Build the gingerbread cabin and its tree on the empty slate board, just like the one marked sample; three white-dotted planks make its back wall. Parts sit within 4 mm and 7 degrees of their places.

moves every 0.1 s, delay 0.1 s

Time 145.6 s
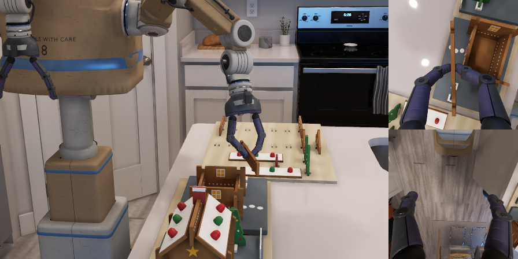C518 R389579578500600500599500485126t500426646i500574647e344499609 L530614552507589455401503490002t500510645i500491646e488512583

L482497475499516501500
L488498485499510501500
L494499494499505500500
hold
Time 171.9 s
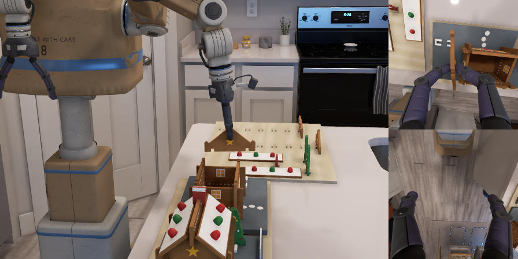C518 R389579578500600500599500485126t500426646i500574647e345499609 L518605565514599502495503400002t500509646i500491646e465508582

L485497484499508501500
L492498493500504501500
L497498499
L499498502499500500500
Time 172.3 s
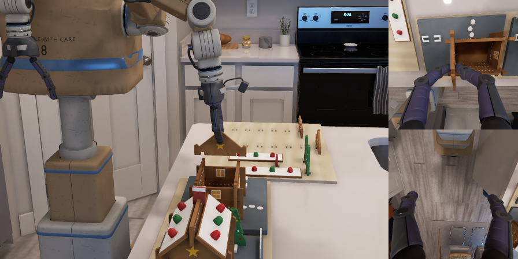C518 R389579578500600500599500485126t500426646i500574647e345499609 L513605558513599501485503401002t500509646i500491646e461509582

hold
hold
hold
hold
L500501502
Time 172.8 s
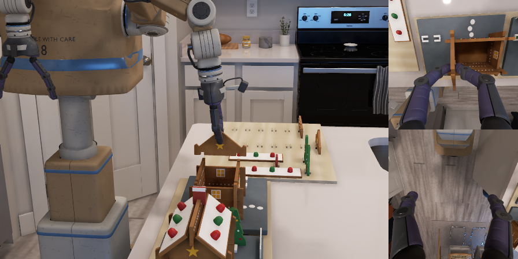C518 R389579578500600500599500485126t500426646i500574647e344499609 L513605558513599500485502401002t500509646i500491646e460508582

L500504503
L500504502
L499504502
L499504502
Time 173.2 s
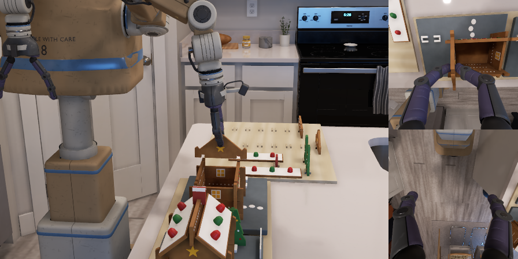C518 R389579578500600500599500485126t500426646i500574647e345499609 L514607558513599500485502401002t500509646i500491646e461510582

L499504502
L499504502
L499505502
L499505501
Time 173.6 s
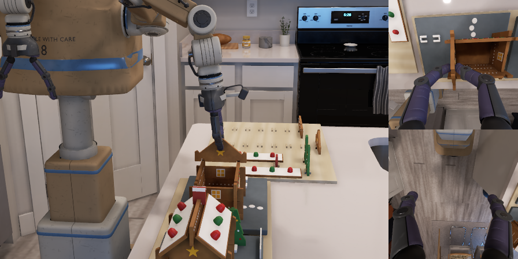C518 R389579578500600500599500485126t500426646i500574647e344499609 L513610558513599500485502401002t500509646i500491646e461511581

L499504501
L499504502
L500504502
hold
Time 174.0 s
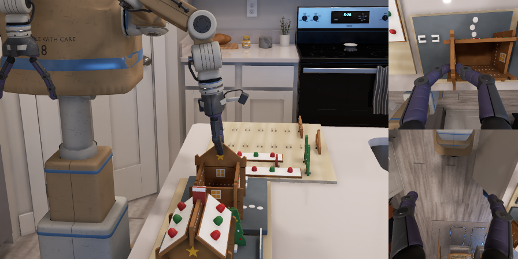C518 R389579578500600500599500485126t500426646i500574647e344499609 L513613558513599500485502401002t500509646i500491646e461513580

L499499502
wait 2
Lt500494497i500509496
Lt500498499i500503499
Lt500501500i500499500
Lt500503500i500497500
Lt500505500i500495500
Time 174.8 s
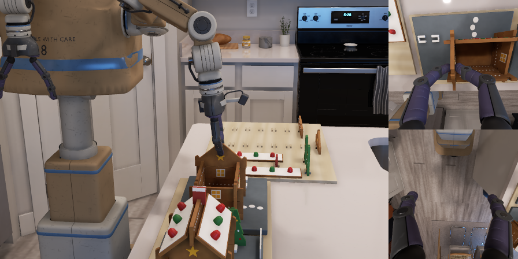C518 R389579578500600500599500485126t500426646i500574647e345499609 L514613558513599500485502401005t500510646i500489647e461514580

Lt500514500i500487500
Lt500512500i500489500
Lt500507500
hold
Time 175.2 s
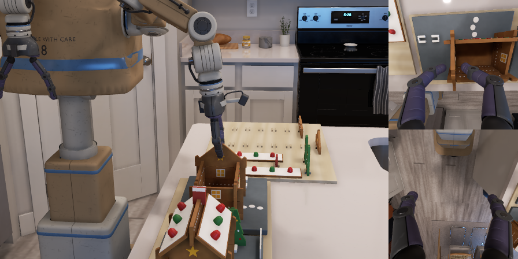C518 R389579578500600500599500485126t500426646i500574647e345499609 L514613558513599500485502401028t500523646i500478646e461514580

hold
L499497501
L499492501
L499485501
L499479502
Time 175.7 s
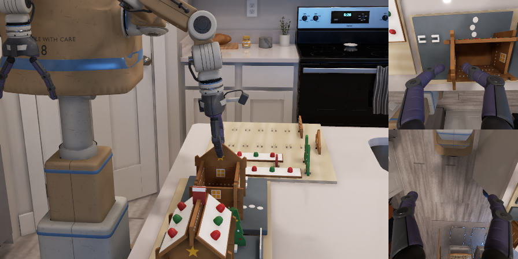C518 R389579578500600500599500485126t500426646i500574647e345499609 L514612558513599500485502401031t500524646i500477646e461513580

L499476502
L499477502
L499482502
L499489501
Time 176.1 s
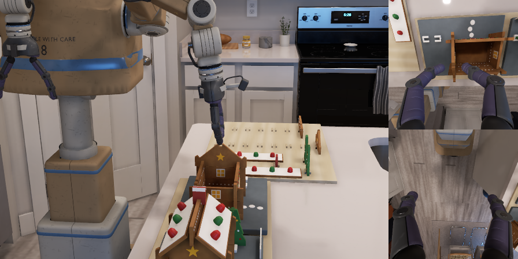C518 R389579578500600500599500485126t500426646i500574647e344499609 L513603558513599500485502401031t500524646i500477646e460508583

L499496501
hold
hold
hold
L496498502 B500502500
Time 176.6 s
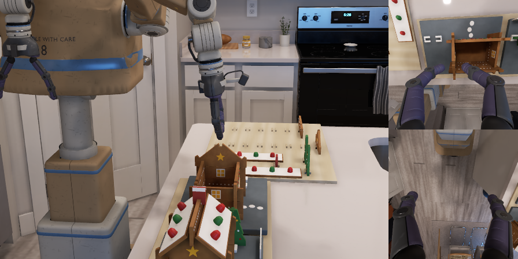C518 R389579578500600500599500485126t500426646i500574647e345499609 L514601558513599500485502401031t500524646i500477646e460506583

L493498503 B500506500
L491499503 B500509500
L490499503e493497503 B500511500
L488498504 B500512500
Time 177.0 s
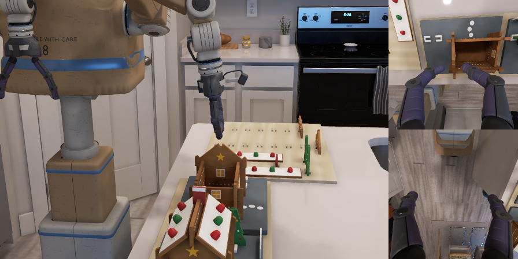C518 R391579577500600500599500485126t500426646i500574647e347499609 L513601558513599500485502401031t500524646i500477646e460506583

L489498504 B500511500
L490498503 B500509500
L493498502 B500505500
hold
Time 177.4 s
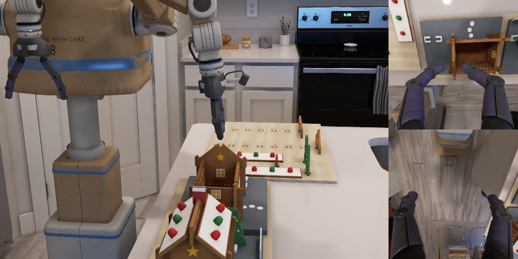C518 R396579577500600500599500485126t500426646i500574647e351499608 L514601558513599500485502401031t500524646i500477646e461505584

hold
hold
hold
L506499507500497500500t500497500i500503500
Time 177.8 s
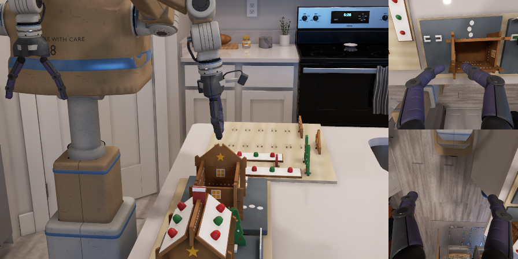C518 R396579577500600500599500485126t500426646i500574647e352499608 L513600558513599500485502401031t500524646i500477646e461505584

L512499515500494499500t500498499i500503499
L520500523499490499500t500495499i500508498
L528502531499486498500t500499500i500501500
L536504540500482498500t500497500i500504499
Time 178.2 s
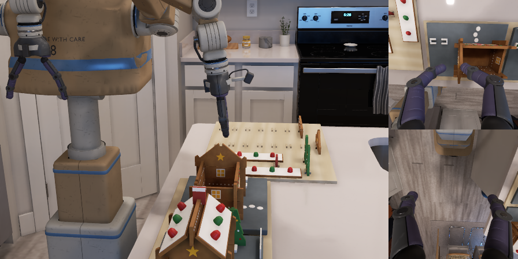C518 R397579576500600500599500485126t500426646i500574647e352499608 L519601564514599501494502400024t500521645i500480646e463505584

L542505546500478497500t500501501i500500501
L545506548501477497500t500497499i500505499e538503495
L546507549501477497500t500499500i500500501
L548508551501476497500t500496499i500505499
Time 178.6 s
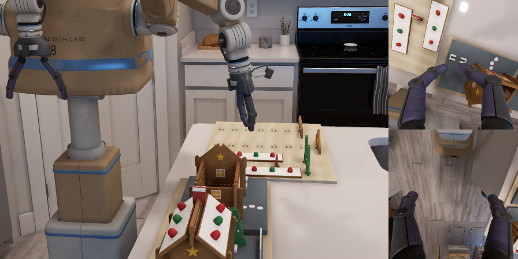C518 R397579577500600500599500485126t500426646i500574647e352499608 L536604583516598506525501403020t500519645i500483646e477506582

L548508551501476497500t500501501i500497501
L548508551501476496500
L547509550502476496500
L547509549502476497500e553512519
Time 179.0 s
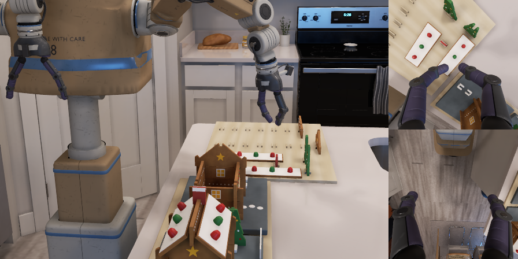C518 R397579577500600500599500485126t500426646i500574647e351499608 L557608606517598513559501419019t500518646i500483646e500510584

L547510549502477497500
L547512550502477497500
L548512550502477497500
L547514548502477497500
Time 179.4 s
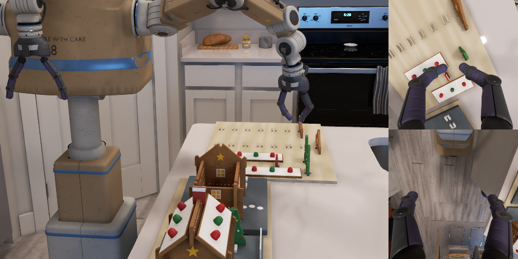C518 R397579577500600500599500485126t500426646i500574647e351499608 L577614629513597522584502445021t500519646i500481646e523516596

L543515544502478497500
L536516538501482498500
L528515530501486498500
L518513518501491498500
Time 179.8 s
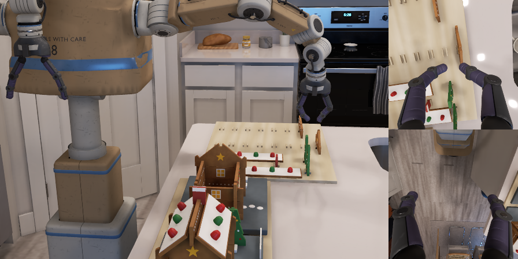C518 R397579577500600500599500485126t500426646i500574647e351499608 L596621649506596529597501475021t500519646i500481646e541526616

L510511510500495499500
L503505504
hold
L499498500
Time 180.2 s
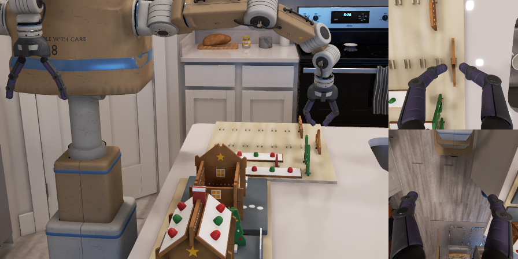C518 R397579577500600500599500485126t500426646i500574647e351500608 L601627655504595530599501484021t500519646i500481646e546533625

hold
L499499501
L499504501500500499500
L498510501
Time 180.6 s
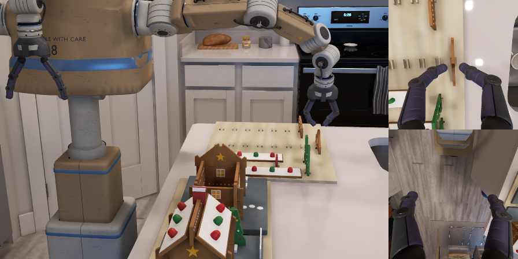C518 R397579577500600500599500485126t500426646i500574647e351499608 L601627655504595530599500484021t500519646i500481646e546533625

L498514501
L499515501
L499514501
L498511502
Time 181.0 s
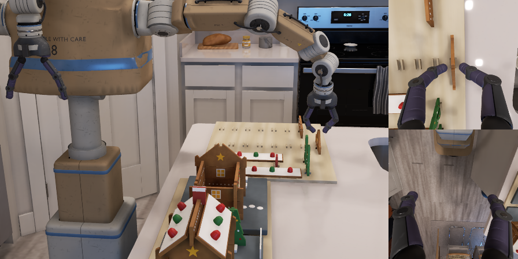C518 R397579577500600500599500485126t500426646i500574647e351499608 L601633654505595530599500484021t500519646i500481646e546536626

L498505501500501499500
hold
hold
hold
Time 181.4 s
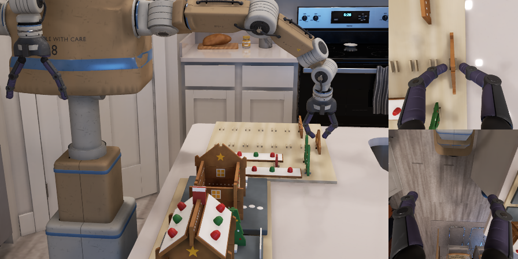C518 R397579577500600500599500485126t500426646i500574647e351499608 L601637655506595531599499484021t500519646i500481646e546538627

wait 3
L499497502
hold
hold
L498498502
hold
Lt500495500i500504500
hold
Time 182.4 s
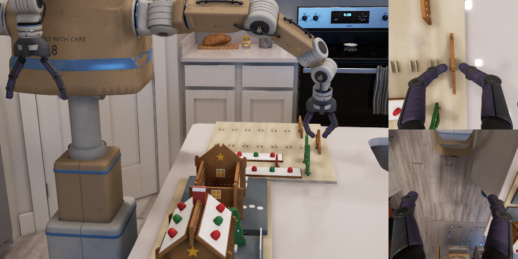C518 R397579577500600500599500485126t500426646i500574647e351499608 L601637655506595531599499484021t500519646i500481646e546538627

Lt500495500i500505500
Lt500495500i500505500
Lt500495500i500505500
Lt500495500i500505500
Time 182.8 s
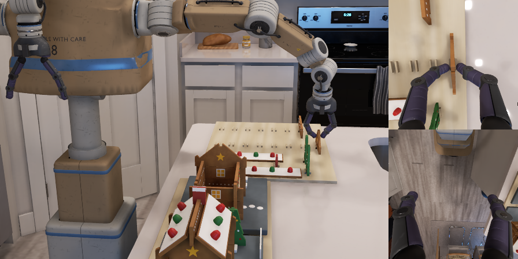C518 R397579577500600500599500485126t500426646i500574647e351499608 L601637655506595531599499484011t500513646i500486646e546538627

Lt500495500i500505500
Lt500498499i500503499
Lt500496497i500508496
Lt500493496i500513494
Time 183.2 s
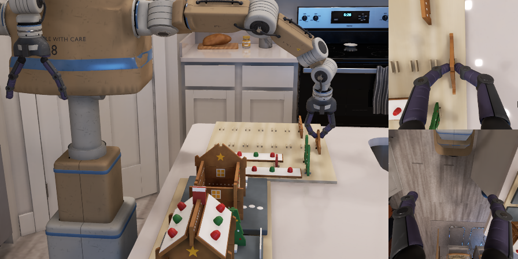C518 R396579577500600500599500485126t500426646i500574647e351499608 L601637655506595531599499484004t500509647i500489647e546538627

L499493502t500492496
L499486501
L498481501t500492497
L497480502
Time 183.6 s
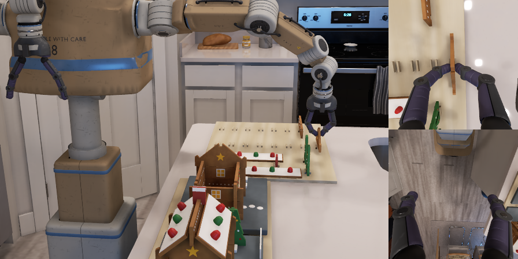C518 R397579577500600500599500485126t500426646i500574647e351499608 L601634655506595531599499483002t500509645i500490646e546536626

L498484502
L499492502
hold
L499498501
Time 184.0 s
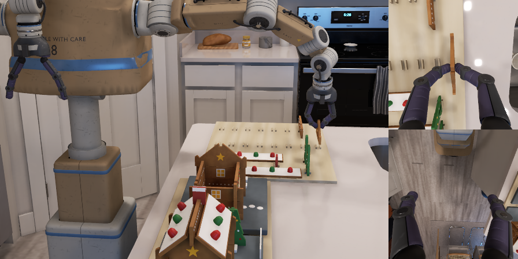C518 R396579577500600500599500485126t500426646i500574647e351499608 L601629655506595531599499483002t500509646i500490646e545533624

hold
L498493500
L498485499
L495476492500503500500
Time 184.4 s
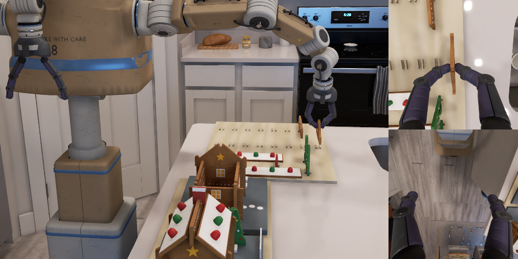C518 R397579577500600500599500485126t500426646i500574647e351499608 L601628655506595531599499484002t500509646i500490646e545533624

L491468481500506500500
L486465467500510501500
L480466453500515501500
L475470445501518500500
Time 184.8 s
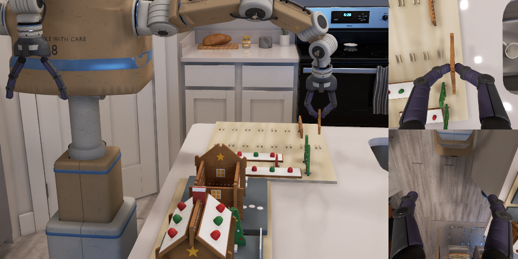C518 R397579577500600500599500485126t500426646i500574647e351499608 L598616645509595530597499474002t500509646i500490646e540524614

L471474439501519501500
L468480440500519501500
L465483439500519501500
L463486440500519501500
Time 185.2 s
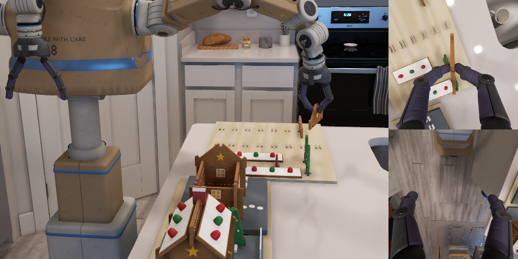C518 R396579576500600500599500485126t500426646i500574647e351499608 L588605618517595526585499448002t500509646i500490646e522515596

L461488440500520501500
L459490442500520501500e458494483
L458491444500519501500e460494488
L454492444500520501500e460497490
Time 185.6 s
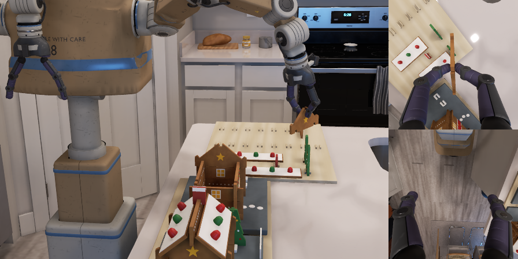C518 R396579576500600500599500485126t500426646i500574647e351499608 L572600591524595521566500425002t500509646i500490646e502512584

L453494448500519501500e462500492
L452495449500519500500e464501494
L449496450500520500500
L447498451500520501500
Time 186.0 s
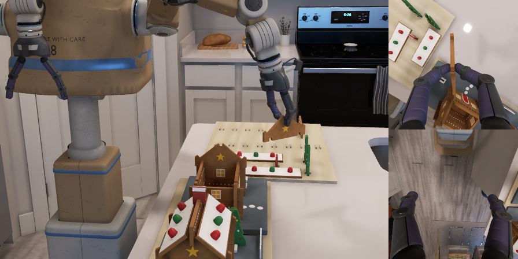C518 R396579576500600500599500485126t500426646i500574647e352499608 L555598568528595515545501411002t500509646i500490646e484511580

L446499453500520501500
L445500456500520500500
L445502460499519500500
L448504465499518501500
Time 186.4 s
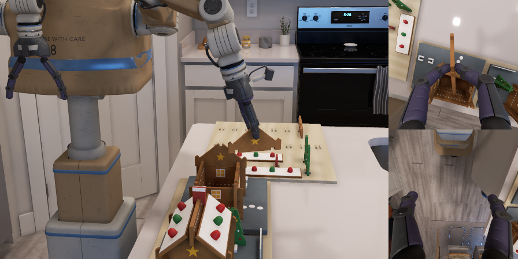C518 R396579576500600500599500485126t500426646i500574647e352499608 L530598542532595505511502401002t500509646i500490646e470513579

L455506471500516501500
L466507480500512500500
L479508489499507500500
L489506496499503501500
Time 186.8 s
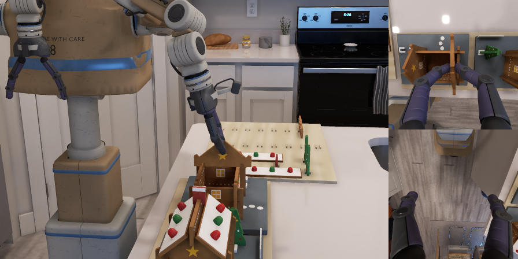C518 R396579576500600500599500485126t500426646i500574647e352499608 L511601528532595498488502401002t500509646i500490646e463518579

L496502500
L499499501
hold
hold
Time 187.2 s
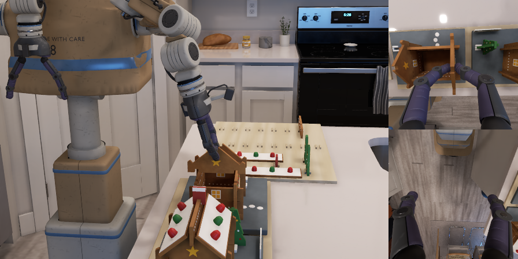C518 R397579577500600500599500485126t500426646i500574647e352499608 L509603526531595497485501401002t500509646i500490646e462519578

hold
hold
L500498503
hold
hold
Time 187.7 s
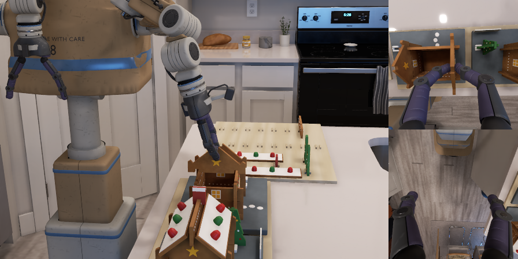C518 R396579576500600500599500485126t500426646i500574647e352499608 L509603526531595497485501401002t500509646i500490646e462519578

hold
L498502502
L498506502
L498508502
L499508502
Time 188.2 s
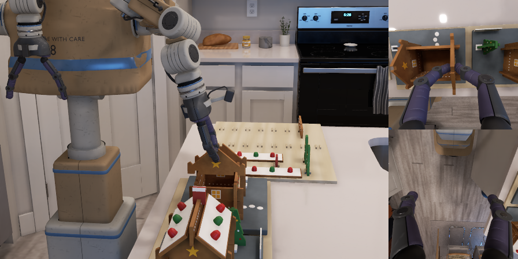C518 R397579577500600500599500485126t500426646i500574647e352499608 L508605526531595497485501401002t500509646i500490646e462520578

L499506502499501499500
L499504502
L499504502500500500500
L499504502
